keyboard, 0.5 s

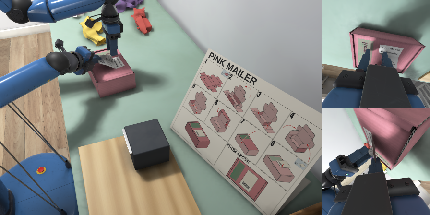R -258 598 928, 35 45 82, -50 83 -24, 0. L -207 604 1004, -7 100 -3, 42 0 -91, 36. Base. Camera 713, 0 68 73, 100 0 0

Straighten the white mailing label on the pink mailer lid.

R> a4 f16 s2 L> x1
